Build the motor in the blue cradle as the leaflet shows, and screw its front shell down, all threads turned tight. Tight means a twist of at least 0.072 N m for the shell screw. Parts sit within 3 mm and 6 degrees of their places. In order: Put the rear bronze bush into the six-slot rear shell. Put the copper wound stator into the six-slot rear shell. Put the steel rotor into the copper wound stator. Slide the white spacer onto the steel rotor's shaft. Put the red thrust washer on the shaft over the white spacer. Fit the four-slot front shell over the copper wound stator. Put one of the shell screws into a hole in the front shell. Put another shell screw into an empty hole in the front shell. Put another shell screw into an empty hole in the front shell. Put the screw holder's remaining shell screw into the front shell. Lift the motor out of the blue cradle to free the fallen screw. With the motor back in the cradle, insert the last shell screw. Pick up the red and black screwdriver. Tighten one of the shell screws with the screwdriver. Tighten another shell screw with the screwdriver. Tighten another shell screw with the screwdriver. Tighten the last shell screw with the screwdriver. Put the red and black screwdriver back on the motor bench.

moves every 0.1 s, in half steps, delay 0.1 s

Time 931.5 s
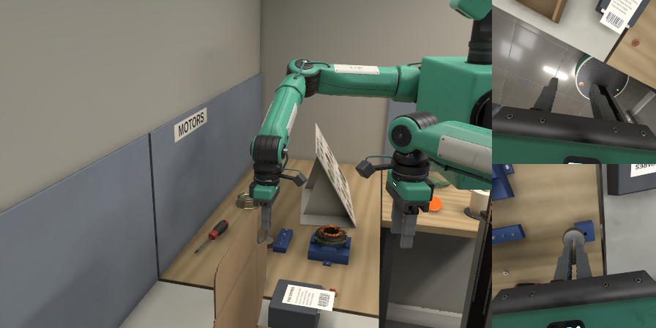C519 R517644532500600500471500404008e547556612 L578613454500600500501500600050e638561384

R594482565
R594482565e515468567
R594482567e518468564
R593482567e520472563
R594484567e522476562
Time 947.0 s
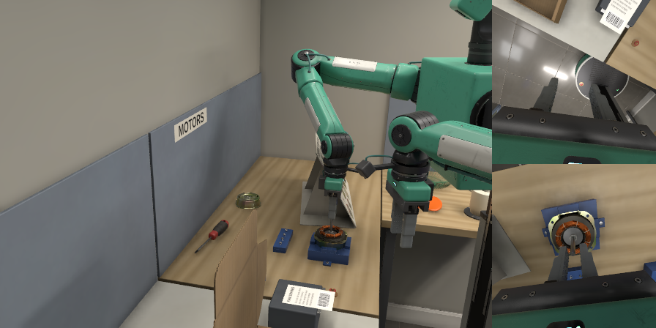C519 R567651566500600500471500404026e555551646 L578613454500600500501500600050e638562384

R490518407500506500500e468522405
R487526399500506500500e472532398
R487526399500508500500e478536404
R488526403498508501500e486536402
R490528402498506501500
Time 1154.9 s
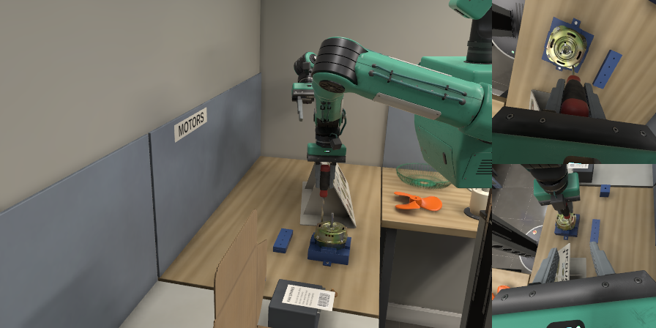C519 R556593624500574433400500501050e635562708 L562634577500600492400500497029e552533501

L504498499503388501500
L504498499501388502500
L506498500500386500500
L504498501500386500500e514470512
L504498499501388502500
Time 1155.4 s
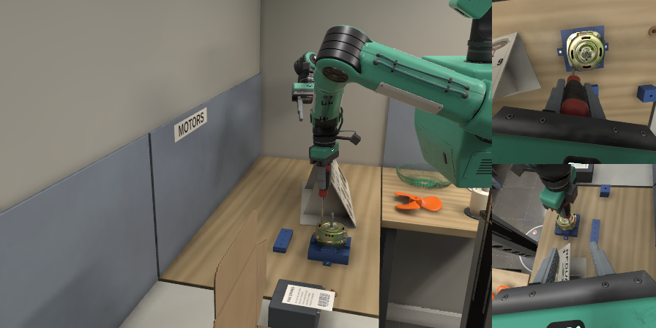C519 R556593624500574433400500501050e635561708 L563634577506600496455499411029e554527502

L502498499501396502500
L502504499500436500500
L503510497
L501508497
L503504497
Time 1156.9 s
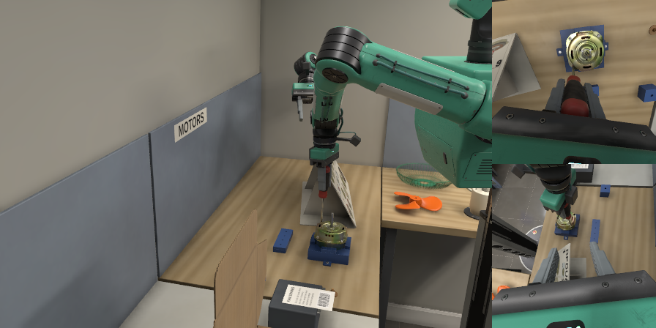C519 R556593624500574433400500501050e635561708 L563635577505600494438498421029e553529502

L501506496499588498500e493520498
L501506497501588497500
L501506497499588498500
L501506497499588498500
L501506497501588497500
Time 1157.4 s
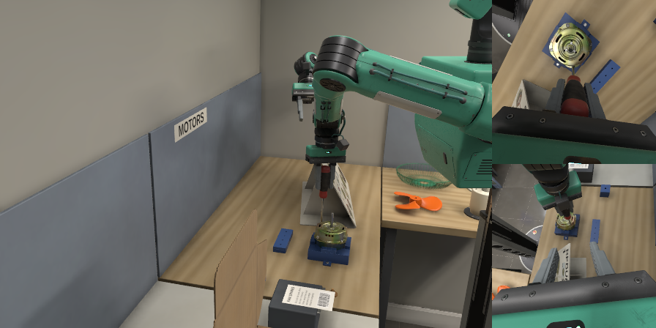C519 R556593624500574433400500501050e635562708 L562635577500600492400499491029e552533502

L501506497501588497500e494516495
L501506497499590498500
L501498497500478500500
L503498497
hold
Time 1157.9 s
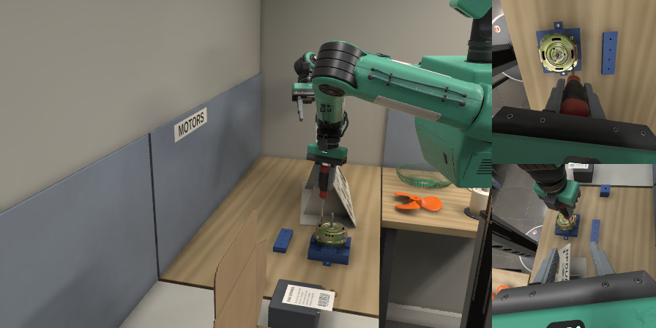C519 R556593624500574433400500501050e635561708 L562635577497600493408500538029e551535500

hold
hold
L501500497502540499500
L501502497501572497500
L502502499499552498500
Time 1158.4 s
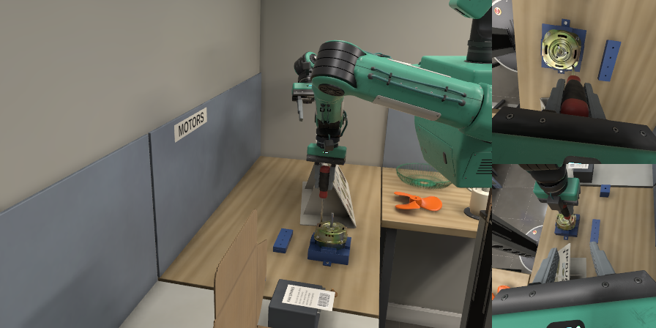C519 R556593624500574433400500501050e636561708 L562635577497600493408500540029e551535500

L502502499500520500500
hold
hold
L501500497502494499500
L501498497502486499500
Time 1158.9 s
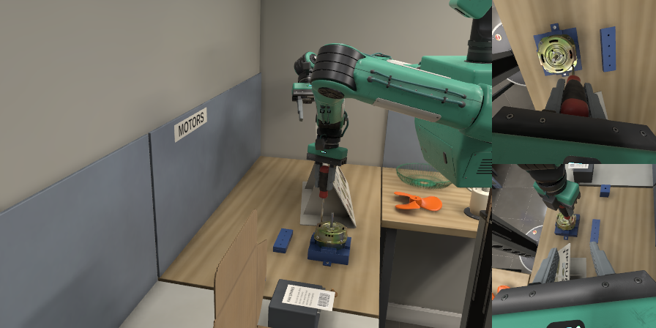C519 R556593624500574433400500501050e635561708 L562635577496600494419500559029e550536499

L503490497500488500500
L504478499500490500500
L503460497500464500500
L502448493501430502500e510462493
L500460485501410502500e512460492
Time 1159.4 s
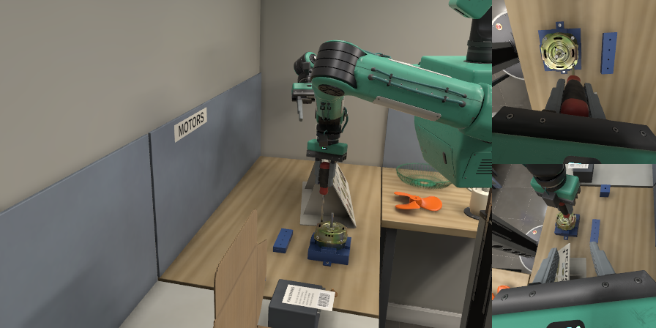C519 R556593624500574433400500501050e636561708 L562631577497600493410500544029e551533498

L498480482500402500500e509470489
L497492478500398500500
L495496477501396502500
L497498476501396502500
L497498476501398502500
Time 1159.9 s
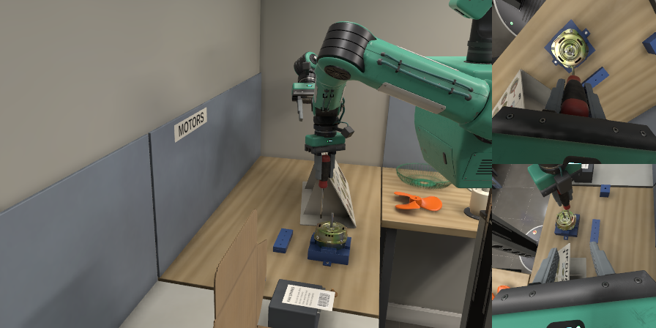C519 R556593624500574433400500501050e635562708 L561625572503600493416499446029e554523494

L497498476501398502500e512470490
L497498476501398502500e515466493
L495498477500398500500e515468493
L495498477500398500500
L495498477501396502500
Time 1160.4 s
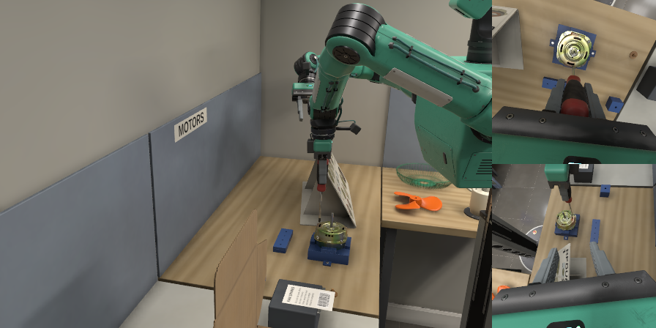C519 R556593624500574433400500501050e636561708 L559625566507600498488499401029e557516491

L495498478501398502500
L498504480500408500500
L496512482500424500500
L498522488500456500500
L500528494500486500500
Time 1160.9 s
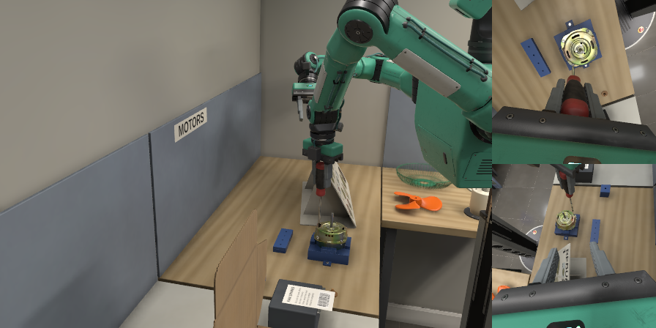C519 R556593624500574433400500501050e636561708 L557627561505600503569498428029e563507493

L501520496
L501506497501500502500
hold
hold
hold
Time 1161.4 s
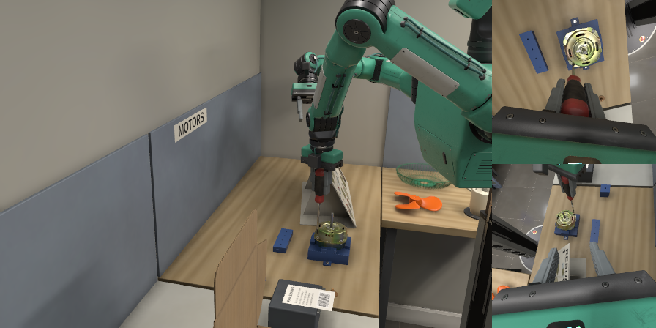C519 R556593624500574433400500501050e635561708 L557631560505600503574499433029e562508495

hold
L501504497
L502510499499504498500
L504514499
L504512499502512499500
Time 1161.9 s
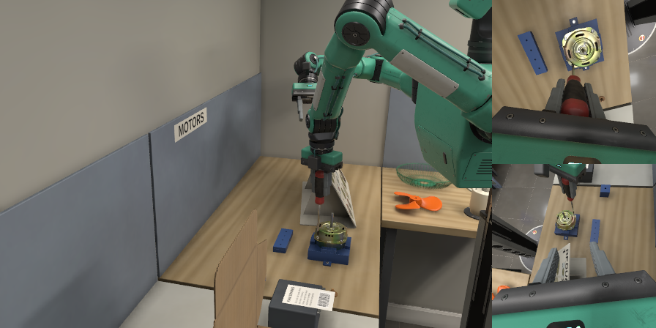C519 R556593624500574433400500501050e635561708 L557633561506600503572498431029e562509496

L503506497500552500500
L505502494500594500500
L503502495499612498500
L503502495499610498500
L503502495499582498500
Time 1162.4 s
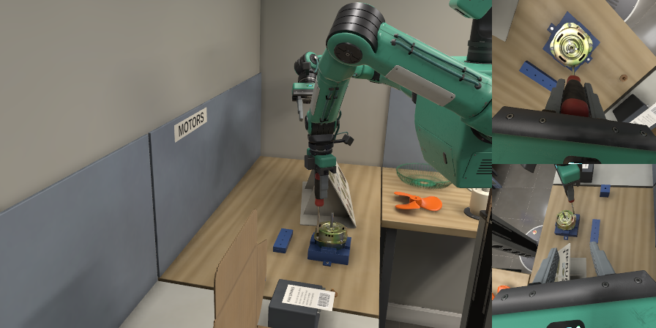C519 R556593624500574433400500501050e636561708 L557634560507600499511498401029e557517491

L503502495500554500500
L503502495500542500500
L503502495500540500500
L503502495497538499500
L501502496497542499500
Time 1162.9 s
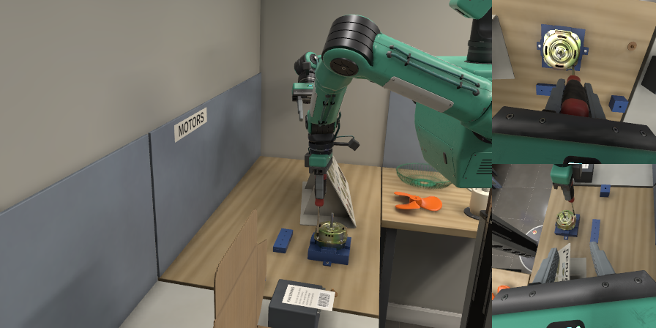C519 R556593624500574433400500501050e636561708 L557634560506600496458499409029e554523488

L501502496497570499500e492520502
L503502495498600501500
L501502496500614500500
L499500496499616498500e492522496
L499500496499614498500
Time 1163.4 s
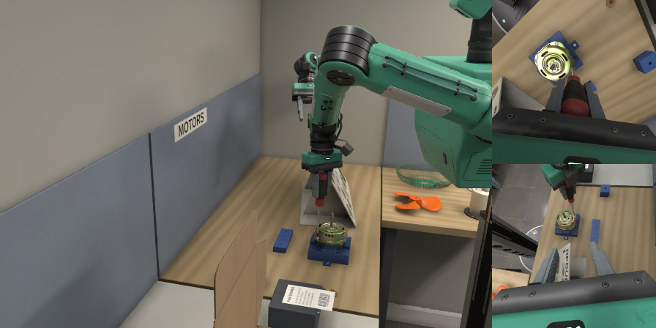C519 R556593624500574433400500501050e635562708 L557634560502600493406499466029e552527487

L501500496500616500500
L499500498500616500500e494518495
L499502498497616499500
L500502500497616499500e495514491
L500502500500616500500
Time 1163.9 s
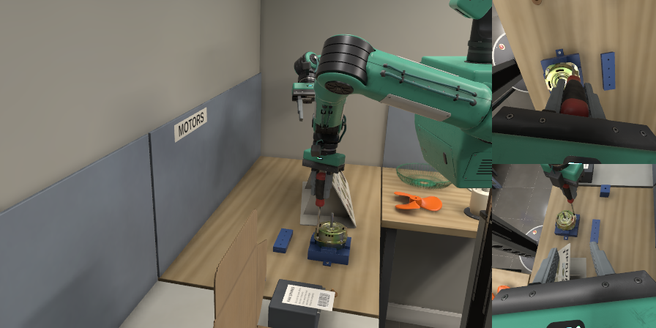C519 R556593624500574433400500501050e635562708 L556634560494600495435500576029e551531483

L502502499499616498500e495514485
L502502499499616498500
L502502499499616498500
L502502499499616498500e496516482
L504502499500618500500
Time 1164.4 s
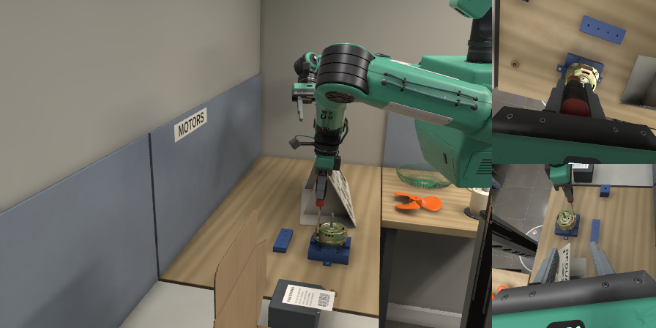C519 R556593624500574433400500501050e636561708 L556634560494600502527500596029e550534479

L506500500500608500500
L504494499500558500500
L502488499500502500500
L501488497500446500500e504484511
L503494497500406500500e504480520
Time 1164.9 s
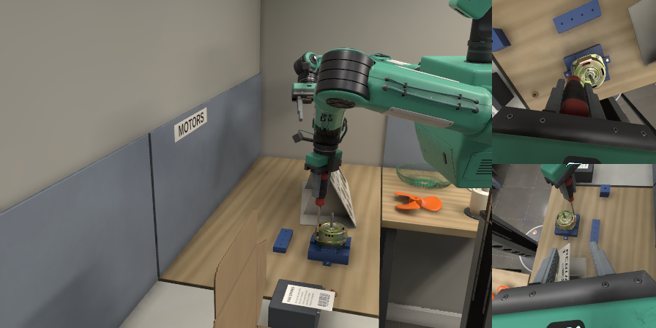C519 R556593624500574433400500501050e636561708 L556633561496600505570500571029e549536475

L503496497500390500500
L501498496501388502500
L501498496501388502500e503486522
L503498495501386502500
L503498495503386501500
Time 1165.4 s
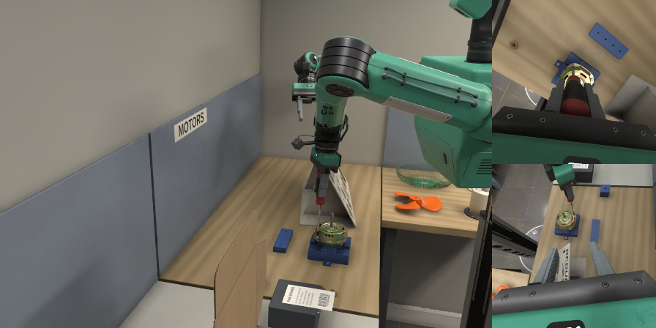C519 R556593624500574433400500501050e636561708 L556633560493600498475501597029e551531481

L505498496503388501500e505486517
L505498496501388502500
L503496497501386502500
L503498497501386502500
L505498496501386502500e504486513
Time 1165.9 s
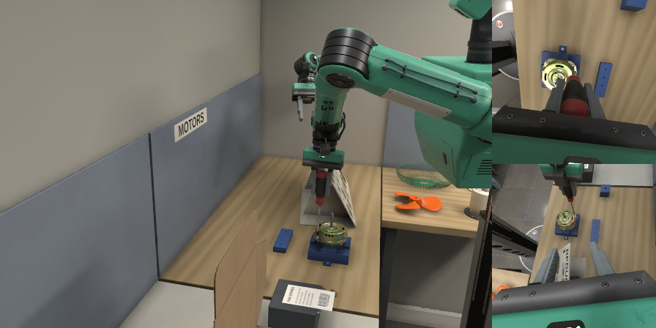C519 R556593624500574433400500501050e636562708 L557633560498600492403499524029e552528485

L506498498503388501500
L504498499503388501500e507482510
L504498499500386500500
L504496501500386500500
L504498501501388502500
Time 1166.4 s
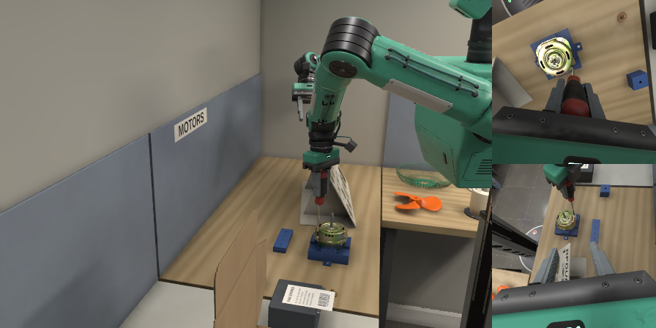C519 R556593624500574433400500501050e636561708 L557633560505600494433499426029e554523488

L502498499501388502500e516470516
L502498499501386502500
L503496501501386502500
L503496501501388502500
L502500499500396500500
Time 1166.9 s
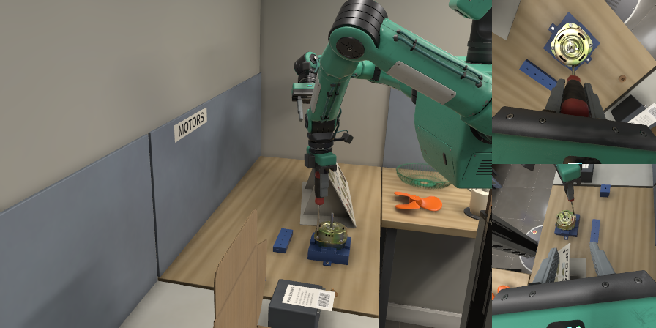C519 R556593624500574433400500501050e636562708 L557633561507600501534498406029e558514492

L501506497500436500500
L501510497
L501508497
hold
L503500497500502500500
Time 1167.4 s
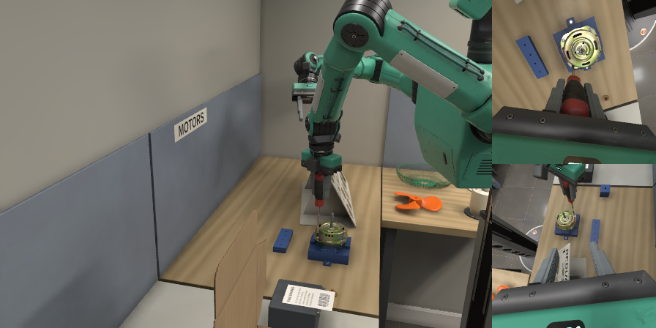C519 R556593624500574433400500501050e635562708 L557634561506600503567498426029e561510497

hold
L503500497500510500500
L503500497499550498500
L503500495499592498500
L503500495499612498500
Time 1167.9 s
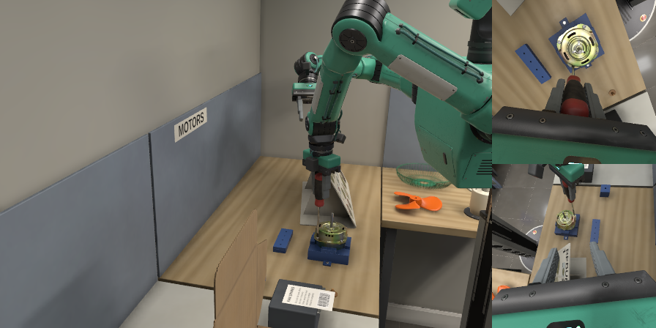C519 R556593624500574433400500501050e635562708 L557634561506600501545498411029e560512495

L503502495499618498500e474544479
L503502495499618498500
L503502495499616498500
L502502493499616498500
L500502494499618498500e488530489
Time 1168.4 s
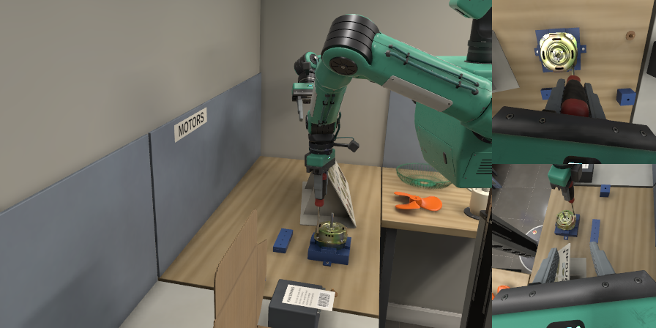C519 R556593624500574433400500501050e636561708 L557634560505600494441498419029e554522490

L500502494499618498500
L501502496499616498500
L499502496497616499500e492520494
L499502498497618499500
L499502498499618498500e494518494
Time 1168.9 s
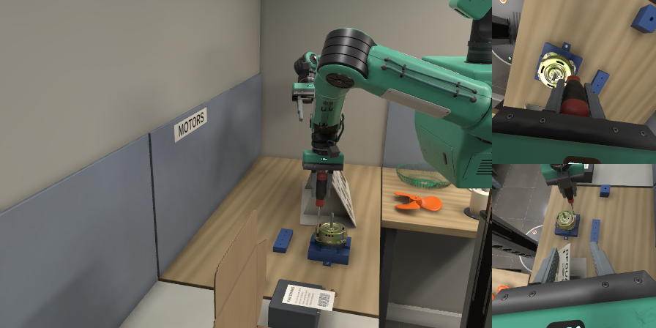C519 R556593624500574433400500501050e635562708 L557634560498600493402500517029e552528486

L499502498499618498500
L499502498500618500500
L502502499500616500500e496514487
L500502500499616498500
L500502500499618498500
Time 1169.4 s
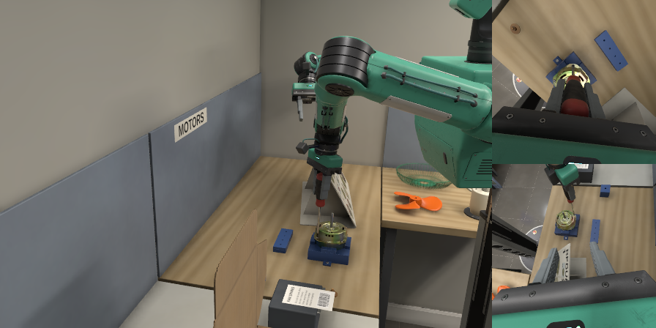C519 R556593624500574433400500501050e635561708 L556634560493600498471500596029e550531482

L502502499500618500500e496516482
L504502501500618500500
L504502501500618500500
L504502499500608500500e496518489
L504496499500560500500
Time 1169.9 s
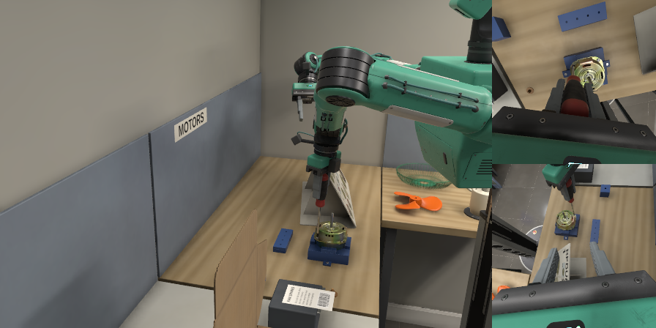C519 R556593624500574433400500501050e636562708 L556634561496600504573500568029e550536477

L502488499500502500500
L501488497500446500500
L501494497500406500500e504484518
L503498497501390502500
L501496496501386502500
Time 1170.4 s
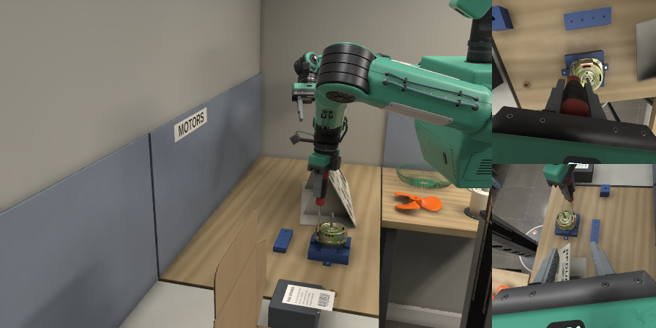C519 R556593624500574433400500501050e636561708 L556633561494600502537501593029e550533479

L503498495503388501500e504486520
L503498495503388501500
L503498495501386502500
L503498495501386502500e504486520
L503498497501386502500
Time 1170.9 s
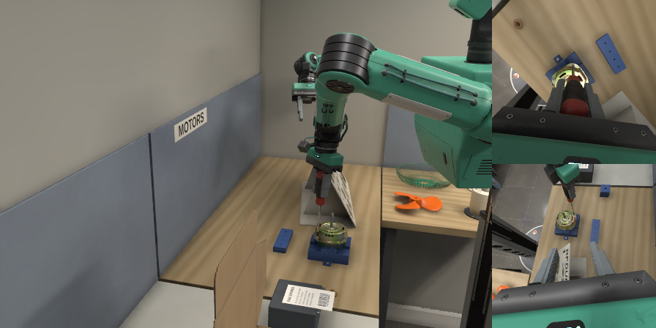C519 R556593624500574433400500501050e636562708 L556633560494600496445500583029e551530483

L503496497503386501500e505486517
L505498496503388501500
L505498496501388502500
L505498496500386500500e505490515
L504498499500386500500
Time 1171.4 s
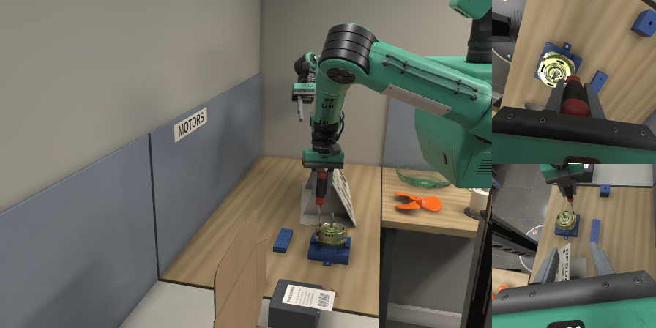C519 R556593624500574433400500501050e636562708 L557633560500600492400499491029e552526487

L504498501501388502500
L504498499501388502500e510478512
L504496499501386502500
L502496499501386502500
L503498501501386502500
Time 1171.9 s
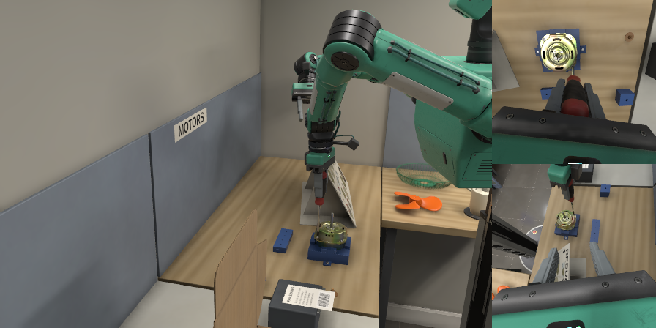C519 R556593624500574433400500501050e636562708 L557633560506600495461498408029e555520490

L503498501501388502500e520464525
L503498501501388502500
L502498499501394502500
L504504499500436500500
L501510497
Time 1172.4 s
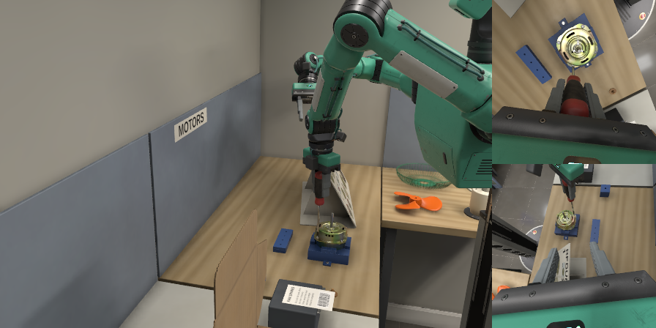C519 R556593624500574433400500501050e636562708 L557633561506600502556498417029e561510497

L501510497
hold
hold
hold
L503502497500550500500
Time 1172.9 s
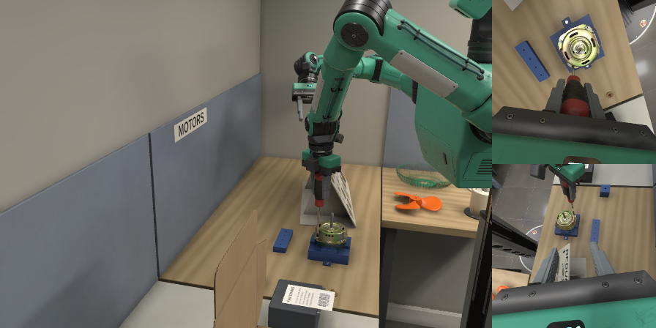C519 R556593624500574433400500501050e635562708 L557635561506600502559498419029e562510498

L505502494499600498500
L502502493501618497500
L502502493501620497500
L503502495499618498500
L503502495499618498500e482538491
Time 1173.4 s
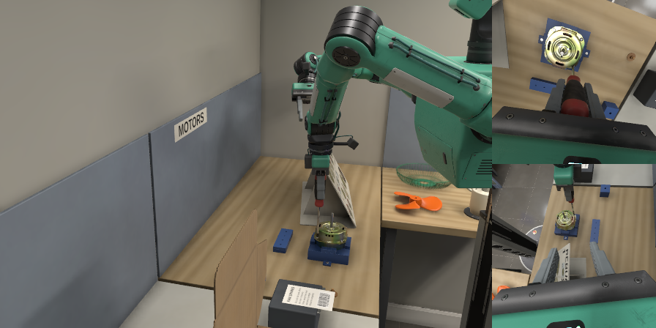C519 R556593624500574433400500501050e635562708 L557635560506600496471498404029e556518492

L503502495499620498500
L500502494499620498500
L500502494499618496500e488528489
L499502496499618498500
L501502496497620499500
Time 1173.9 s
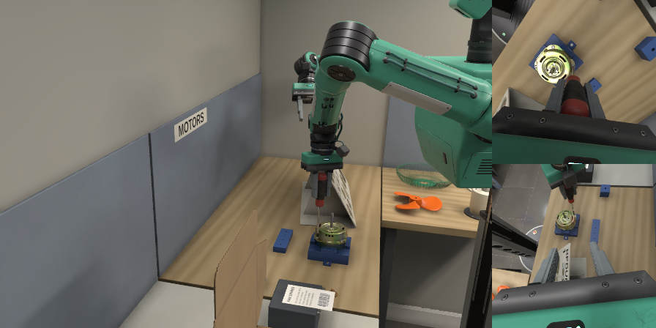C519 R556593624500574433400500501050e636561708 L557635560500600493402499483029e553525488

L499502498497620499500e492520488
L499502498499618498500
L499502498499618498500
L499502498499618498500e495514485
L502504499499620498500
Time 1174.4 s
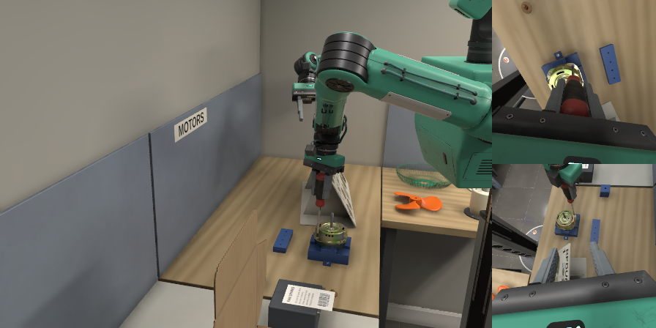C519 R556593624500574433400500501050e635562708 L556635560494600496441500581029e551530484

L502504499498620501500
L502504499500618500500e494520481
L502504499499618498500
L502504499499620498500
L504504499499620498500e495524485
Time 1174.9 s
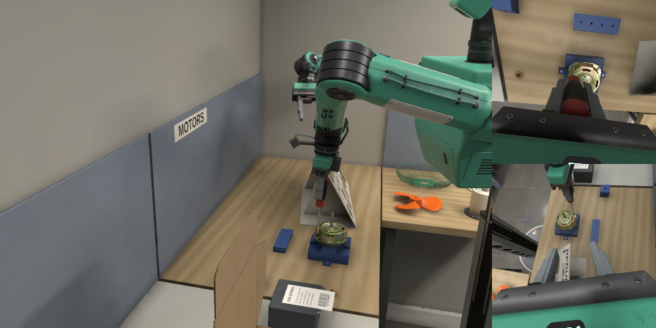C519 R556593624500574433400500501050e635561708 L556635561494600503546500589029e550533479

L504504499499610498500
L504500499500566500500
L503498497
L503496497500500500500
L503494497500494500500
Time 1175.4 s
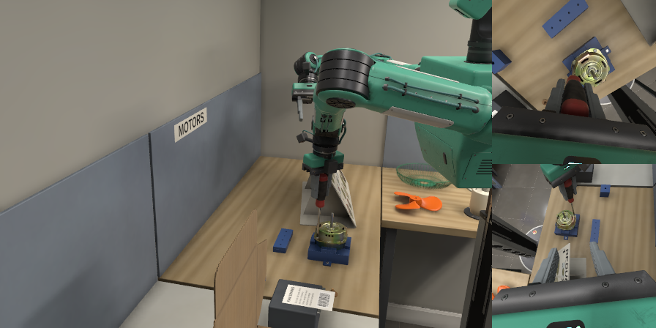C519 R556593624500574433400500501050e636562708 L556635561498600506589499546029e549536476

L504492499500494500500
L501490497500486500500
L501494497500450500500e502486508
L501496497501410502500
L501498497501390502500
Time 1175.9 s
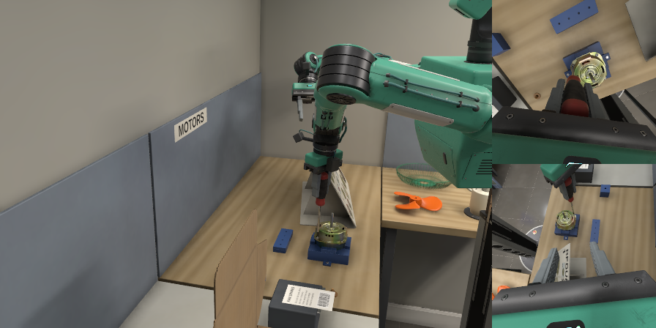C519 R556593624500574433400500501050e636561708 L556633561496600504572499569029e550534476

L501498496501386502500e503486522
L500498494501386502500
L503498495501388502500e504484520
L503498495503388501500
L503498497503386501500e505488522
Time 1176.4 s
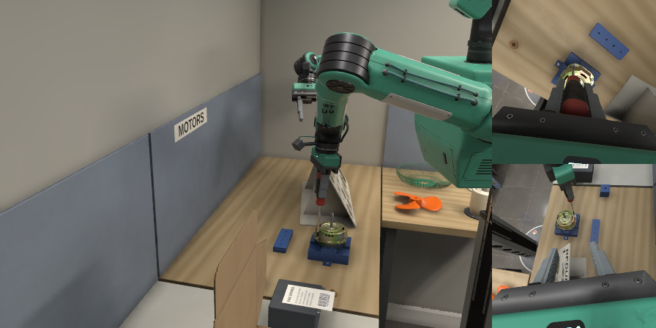C519 R556593624500574433400500501050e636561708 L556633560493600498474500597029e551530482

L503498497500386500500
L503498497500386500500e504488520
L505498496501388502500
L505498496501388502500
L505498496501386502500e506486513
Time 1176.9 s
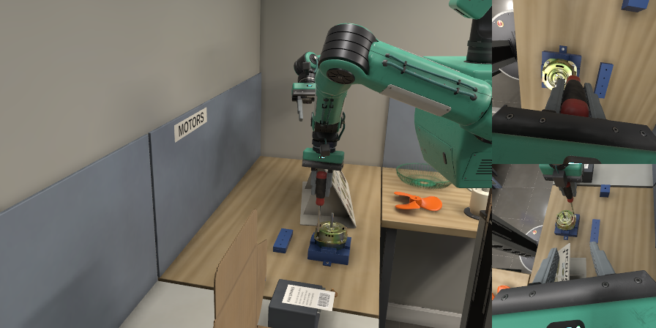C519 R556593624500574433400500501050e636561708 L557633560498600492403500523029e552526487

L503498497501386502500
L504496499501388502500
L504498501501388502500e511478513
L504498501501386502500
L504498499501386502500
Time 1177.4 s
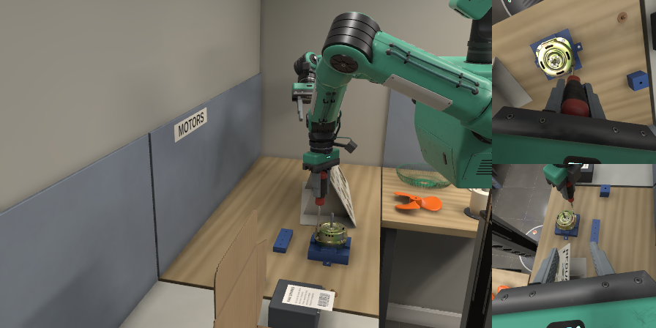C519 R556593624500574433400500501050e636562708 L557634560505600494434499425029e555521490

L502496499501388502500
L503498501501386502500e518466524
L503498501501386502500
L503498501501396502500
L504504499500438500500
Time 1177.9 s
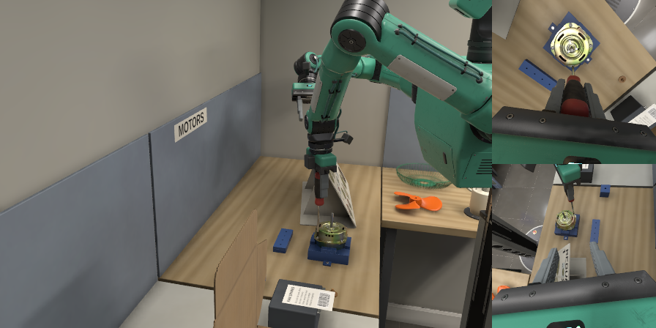C519 R556593624500574433400500501050e636561708 L557633560507600500534498406029e560512495

L503510497
L501508496
hold
L503502497500500500500
hold
